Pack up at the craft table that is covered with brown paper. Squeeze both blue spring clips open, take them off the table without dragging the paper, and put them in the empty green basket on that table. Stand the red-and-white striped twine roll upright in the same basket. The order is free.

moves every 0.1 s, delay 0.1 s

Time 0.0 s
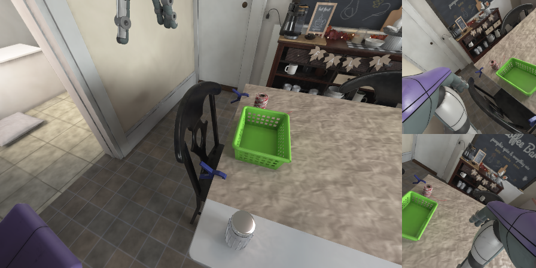C544 R576523293500600500553500585096t515488623i521606624m504606625r487607622e609501218 L479512333500600500448500415096t515512623i521394624m504394625r487393622e407509305

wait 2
Li501500500r500511501
Li502500500m501500500r500542494
Li502500500m502500500r502563467
Lr503550448
Lr503523456
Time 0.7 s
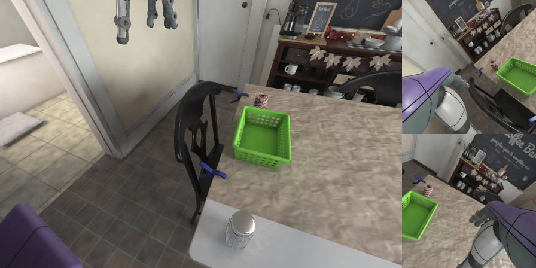C544 R576523293500600500553500585096t515488623i521606624m504606625r487607622e609501218 L479512333500600500448500415096t515512623i523395624m505394625r488438613e407509305

Lr501504479
Lr500500492
hold
L501503501501503501500
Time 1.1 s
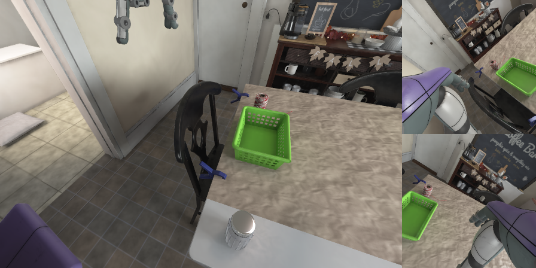C544 R576523293500600500553500585096t515488623i521606624m504606625r487607622e609501218 L479512333500600500448500415096t515512623i523394624m506394625r490461569e407509305

L502507502503506502500
L503513503505511504500
L504516503506515506500
L504518503507516506500
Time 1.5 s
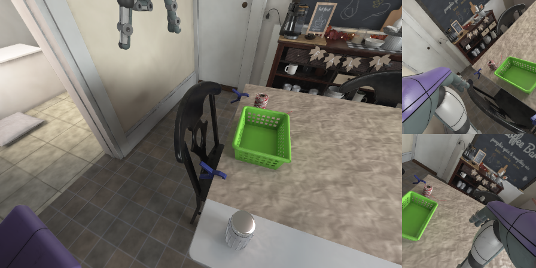C544 R576523293500600500553500585096t515488623i521606624m504606625r487607622e609501218 L480515334497600504440501420096t515512623i523394624m506394625r490460567e406511304

L504519503507517505500
L504520503508517505500
L504519502508517506500
L505519501508517506500
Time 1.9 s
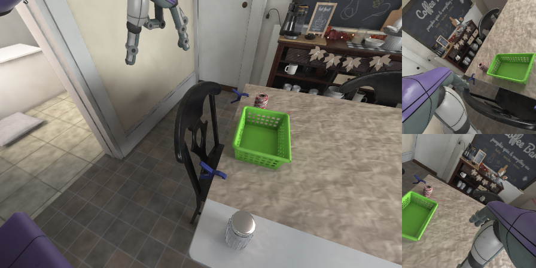C544 R576523293500600500553500585096t515488623i521606624m504606625r487607622e609501218 L481523336491598516422503437096t515512623i523394624m506394625r490460567e403514303

L504519501508517505500
L504519501508518504500
L504519500508517504500
L504519499508517504500
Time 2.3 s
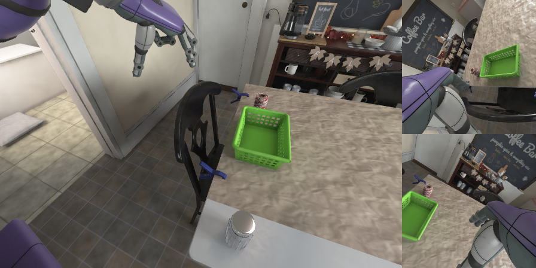C544 R576523293500600500553500585096t515488623i521606624m504606625r487607622e609501218 L483531337489595531409502459096t515512623i523394624m506394625r490460567e400517300

L503518499508517504500
L503519499509518504500
L503519498509517503500
L503519497508517503500
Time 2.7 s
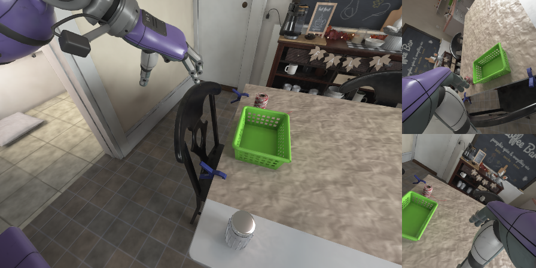C544 R576523293500600500553500585096t515488623i521606624m504606625r487607622e609501218 L485539337493589545401500484096t515512623i523394624m506394625r490460567e396519297

L503518497508517503500
L503518497509518502500
L503518496509518502500
L502519496509517502500
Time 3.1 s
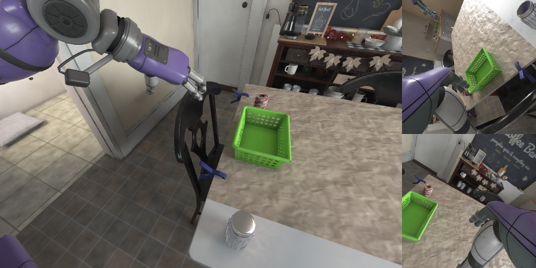C544 R576523293500600500553500585096t515488623i521606624m504606625r487607622e609501218 L486547336503582556401496510096t515512623i523394624m506394625r490460567e393521292

L502518496509517502500
L502518495509517502500
L502518495509518502500
L502518495510517503500
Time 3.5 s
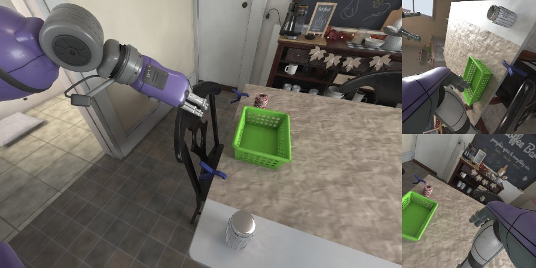C544 R576523293500600500553500585096t515488623i521606624m504606625r487607622e609501218 L488554335516574565406490534096t515512623i523394624m506394625r490460567e390522288

L502518495510516503500
L501518495511516503500
L500517494511516503500
L500517493512516503500
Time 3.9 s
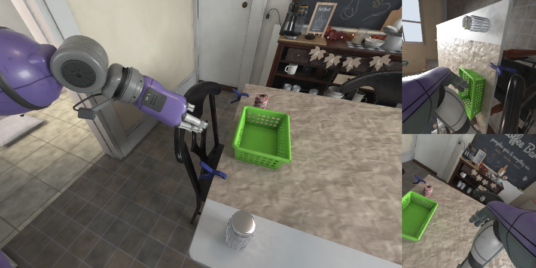C544 R576523293500600500553500585096t515488623i521606624m504606625r487607622e609501218 L489561333528567569416482551096t515512623i523394624m506394625r490460567e388522286

Re500500501 L501517494512516503500e498504496
L500517494512515503500
L500516494513514503500
L499516492514514503500
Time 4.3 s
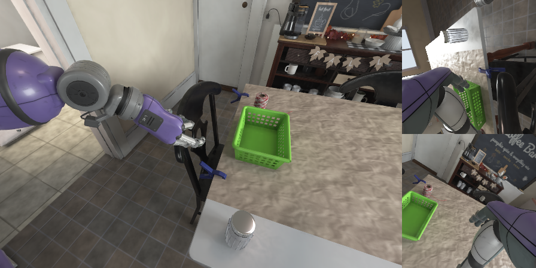C544 R576523293500600500553500585096t515488623i521606624m504606625r487607622e609501218 L490568330543554572433466566096t515512623i523394624m506394625r490460567e387522284

L499516492514514504500
L498516493514513504500
L498515493514513503500
L498514492515513503500
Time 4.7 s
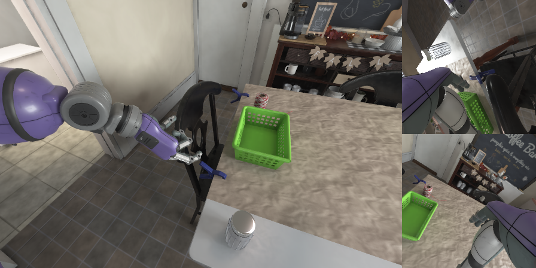C544 R576523293500600500553500585096t515488623i521606624m504606625r487607622e609501218 L490574327556542572449449569096t515512623i523394624m506394625r490460567e387522283

L498513492515512503500
L498514492515512504500
L498514493515512504500
L498513493515511503500
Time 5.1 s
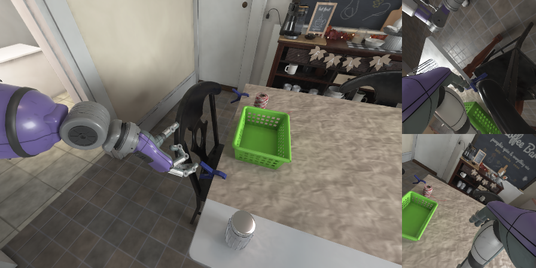C544 R576523293500600500553500585096t515488623i521606624m504606625r487607622e609501218 L489580323567529568464432564096t515512623i523394624m506394625r490460567e386522281

L498513492516511504500
L499514492516511504500
L499515492515511505500
L499515493514510505500
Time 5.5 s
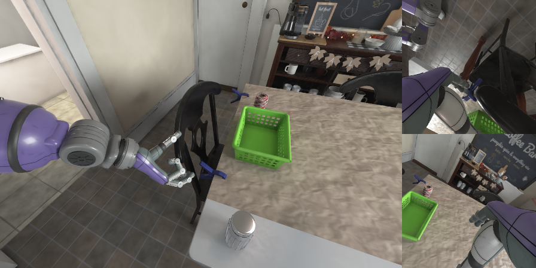C544 R576523293500600500553500585096t515488623i521606624m504606625r487607622e609501218 L489585320577517561478417551096t515512623i523394624m506394625r490460567e386522281

L500513493514509505500
L501511494512507504500
L501508495509505504500
L500505497505503503500
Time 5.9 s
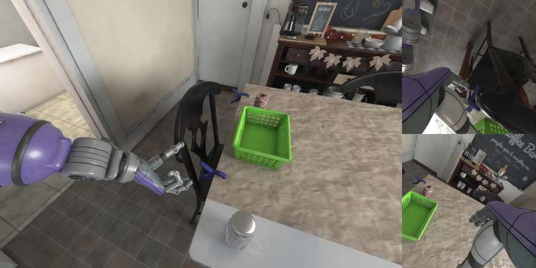C544 R576523293500600500553500585096t515488623i521606624m504606625r487607622e609501218 L489591317584511554490407535096t515512623i523394624m506394625r490460567e386524282

L500502499
hold
L500500500500500500500
L500500500
L505506501502501499500
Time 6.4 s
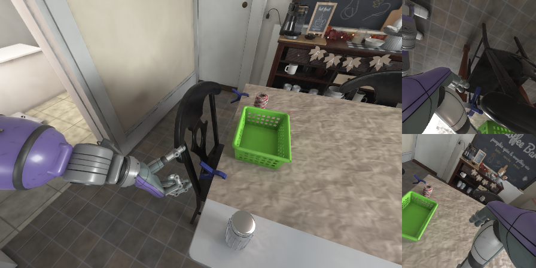C544 R576523293500600500553500585096t515488623i521606624m504606625r487607622e609501218 L489592316585511552493405531096t515512623i523394624m506394625r490460567e387525283

L513514502504503498500
L519521502506504498500
L521524501509503500500
L522524500511502501500
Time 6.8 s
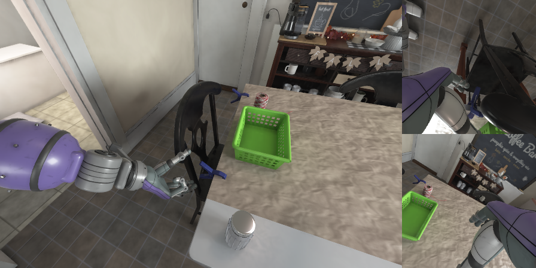C544 R576523293500600500553500585096t515488623i521606624m504606625r487607622e609501218 L494597316587507549492404526096t515512623i523394624m506394625r490460567e391528290

L519519498512499503500
L513514496513496507500
L505508495513493510500
L502505495512491512500
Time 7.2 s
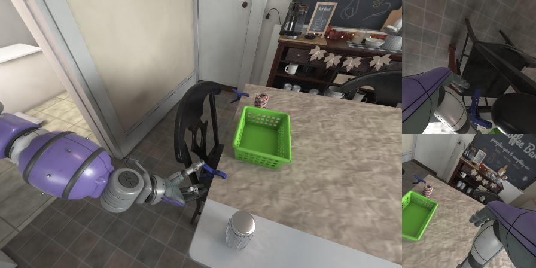C544 R576523293500600500553500585096t515488623i521606624m504606625r487607622e609501218 L502605316586502551497400509096t515512623i523394624m506394625r490460567e403536302

L500502498510491511500
L501500502508493509500
L502500505506494508500
L503499506504496506500
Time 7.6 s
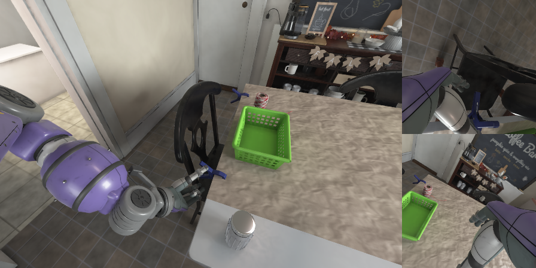C544 R576523293500600500553500585096t515488623i521606624m504606625r487607622e609501218 L502606315580506560511401495096t515512623i523394624m506394625r490460567e412542308

L504498508503496505500
L505497512502497504500
L505497511501498503500
hold
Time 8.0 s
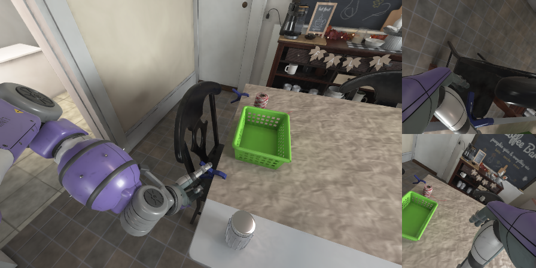C544 R576523293500600500553500585096t515488623i521606624m504606625r487607622e609501218 L504606319575510565521403490096t515512623i523394624m506394625r490460567e418543311

hold
hold
Lt500495501i500508501m500505500
hold
Lt500496501i501507501m500505500
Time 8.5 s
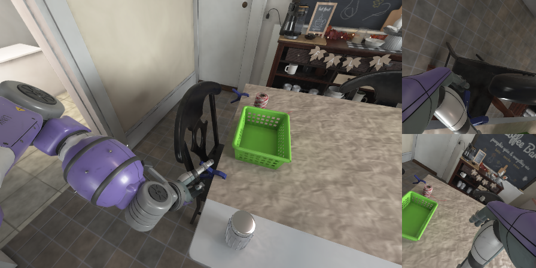C544 R576523293500600500553500585096t515488623i521606624m504606625r487607622e609501218 L504606320574510566522403490096t515511623i523397625m506395625r490460567e419543312

Lt500493500i501505500m500505500
Li500505500m500505500
Lt500495500i500504500m500505500
Lt500495500i500504500m500505500
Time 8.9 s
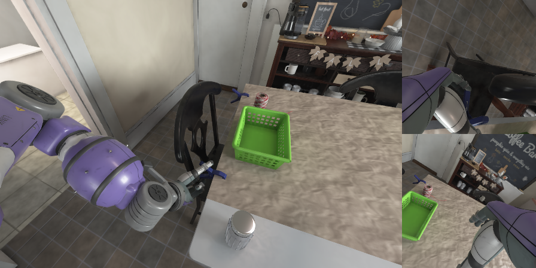C544 R576523293500600500553500585096t515488623i521606624m504606625r487607622e609501218 L504606320574510566522403490083t515502624i524406626m506402625r490460567e419543312

Lt500494500i500505500m500505500
Lt500494500i500499500m500505500
Lt500494500i500499500m500505500
Lt500495500m501505500
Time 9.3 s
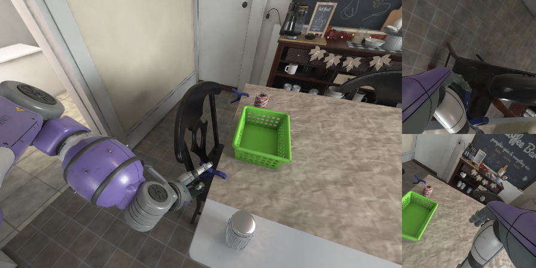C544 R576523293500600500553500585096t515488623i521606624m504606625r487607622e609501218 L504606320574510566522403490073t515496624i524409625m506408625r490460567e419543312

Lt500495500m501505500
Lt500495500m500505500
Lt500495500m500505500
Lt500501500m500505500
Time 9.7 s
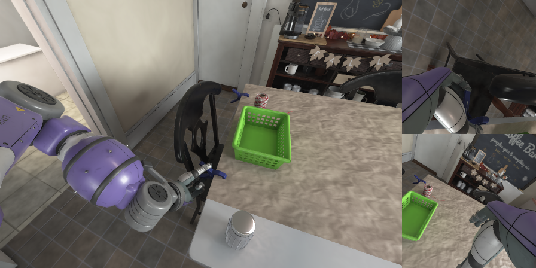C544 R576523293500600500553500585096t515488623i521606624m504606625r487607622e609501218 L504606320574510566522403490064t515491624i524407625m507414625r490460567e419543312

Lt500501500m500505500
Lm500505500
Lm500505500
Lt501484499i499508501m500507499r500500498
Lt502467494i499517500m499514496r500500497
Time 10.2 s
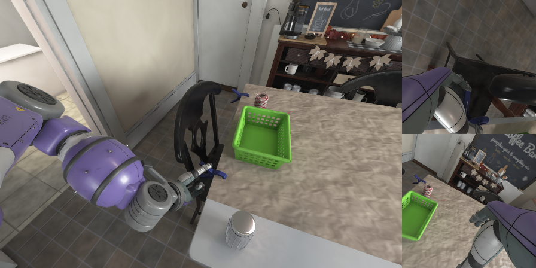C544 R576523293500600500553500585096t515488623i521606624m504606625r487607622e609501218 L504606320574510566522403490062t515491624i524407625m506420626r490460567e419543312

Lt504455487i498523499m499521493r500500497
Lt504458488r500500497
Lt504456487i498525498m500522493r500500497
Lt504457486r500500497
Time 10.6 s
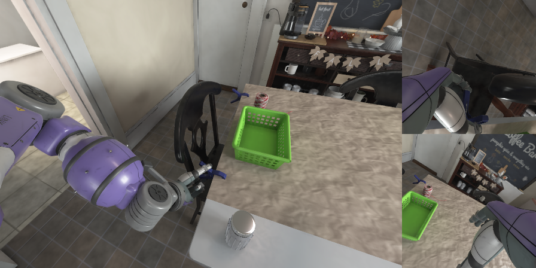C544 R576523293500600500553500585096t515488623i521606624m504606625r487607622e609501218 L504605320574510566522403490055t515486624i524409626m505422625r490460563e419543312

Lr500500497
Lr500499497
hold
Lt502477496i499513500m500511497
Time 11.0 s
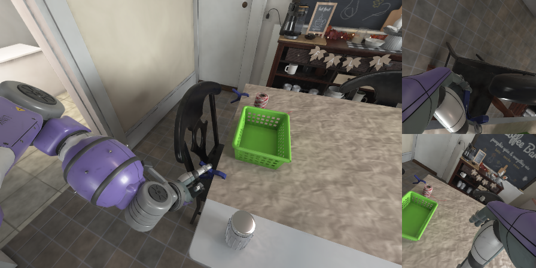C544 R576523293500600500553500585096t515488623i521606624m504606625r487607622e609501218 L504606320574510566522403490055t515486624i524410626m506423625r490459559e419543312

Lt500501500i500501500m500501500r500501502
Li500499500m500499500r500501502
Lt500501500i500498500m500499500
Li500498500m500498500
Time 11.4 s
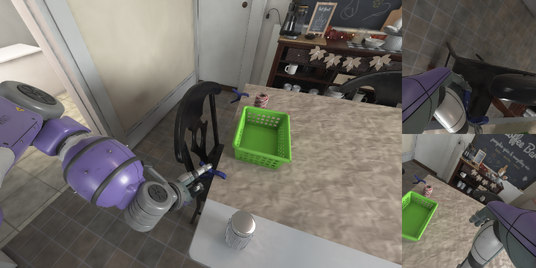C544 R576523293500600500553500585096t515488623i521606624m504606625r487607622e609501218 L504606320574510566522403490060t514490624i525408625m506421625r490460560e419543312

Lt500501500i500498500m500498500
Lt501510500i499492500m500489500r500500502
Lt501514500i499488499m500484500r500500504
Lt500514500m501484500r500500504
Lt500507500i500495499r500500503
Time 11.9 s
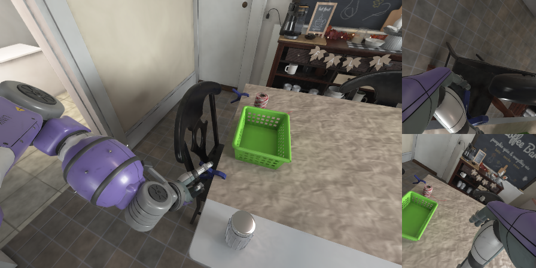C544 R576523293500600500553500585096t515488623i521606624m504606625r487607622e609501218 L504606320574510566522403490083t515501625i524397625m506408625r490460563e419543312

Lr500500502
Li500501500
L499500500500498498500i500503501
L498499500499495495500i500503501
